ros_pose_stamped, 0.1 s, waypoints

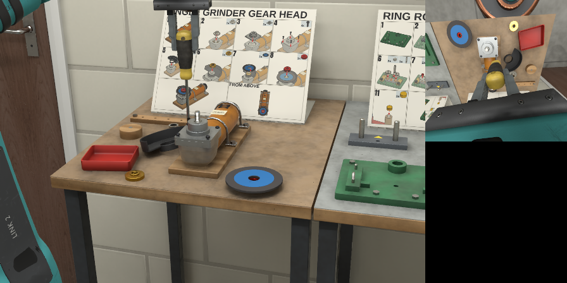R 412 -233 262, 0 0 -100, 9 100 0, 31. Camera -780 -347 532, 92 5 -38, 4 -100 -3
pose: {position: {x: 0.4116, y: -0.2327, z: 0.2617}, orientation: {x: -0.043, y: -0.999, z: 0.002, w: 0.001}}
gripper: {position: 0.0309}

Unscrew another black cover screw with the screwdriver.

pose: {position: {x: 0.4128, y: -0.2321, z: 0.2597}, orientation: {x: 0.255, y: -0.967, z: -0.002, w: 0.001}}
gripper: {position: 0.0216}
